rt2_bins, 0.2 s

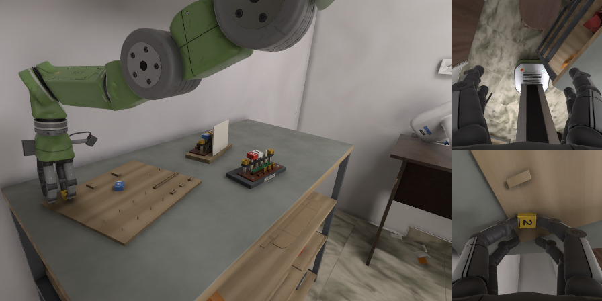R 650 -325 27, 6 8 -100, -82 58 0, 26, tips 18 -20 147, 18 22 146, -18 21 147, -18 -21 147. L 452 79 190, 0 0 -100, 0 -100 0, 126, tips 18 74 147, 18 -74 147, -18 -74 147, -18 74 147. Base. Camera 190 102 357, 13 -92 -37, -99 -16 6

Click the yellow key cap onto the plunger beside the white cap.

0 128 128 128 128 128 128 228 128 130 126 128 123 125 128 123 125 128 133 125 128 128 128 128 128 128 0 128 128 128 128 128 128 128 128 128 128 128 128 128 128 128
